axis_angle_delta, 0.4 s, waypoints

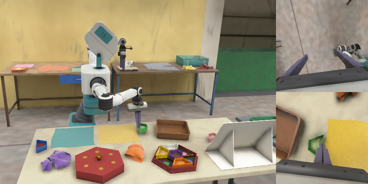R 315 -354 855, 9 0 -100, -100 3 -9, 2. L 333 496 1085, 0 0 -100, 0 -100 0, 128. Base. Camera -64 -1911 1606, 22 93 -30, 98 -22 4

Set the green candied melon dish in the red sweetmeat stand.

right position: -0.1 -0.4 5.8; rotation: -0.43 0.54 0.72 0.3; gripper: 0.1
left position: 0.0 0.0 0.0
